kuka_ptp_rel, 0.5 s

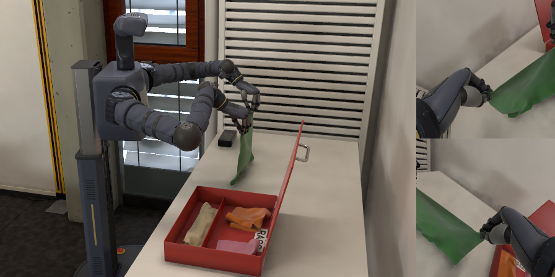R joints 83 40 -74 125 46 -90 85, 518 -83 1055, 18 15 -97, 98 -5 17, 0, tips 13 41 125, 20 51 126, 4 51 126, -13 47 122, -28 49 110. L joints 78 54 -67 115 64 -65 43, 560 152 1057, 11 -17 -98, -93 34 -17, 0, tips 15 -41 125, 24 -51 126, 4 -48 126, -13 -47 122, -28 -49 109. Torso joints 682. Base. Camera 482 -1881 1747, -5 92 -38, 100 6 0

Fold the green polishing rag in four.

R: PTP_REL {A1 -2.85, A2 -0.19, A3 -1.17, A4 -8.02, A5 -0.81, A6 6.72, A7 -5.16}
L: PTP_REL {A1 -0.03, A2 -5.73, A3 -3.46, A4 -10.31, A5 0.11, A6 2.68, A7 -4.40}
SET_torso({t1 -2.1})
